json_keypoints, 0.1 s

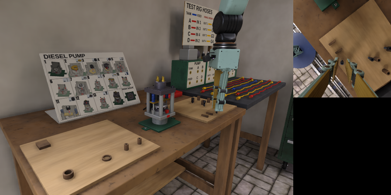R 504 -330 40, 0 0 -100, 72 -69 0, 27. Camera 141 435 283, 71 -65 -26, -68 -74 1
{"arm": {"points": [504.4, -330.0, 160.0, 487.4, -313.5, 40.0, 521.4, -345.8, 39.9]}}

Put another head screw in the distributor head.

{"arm": {"points": [504.3, -330.0, 160.1, 497.1, -322.7, 40.1, 511.6, -336.5, 40.1]}}
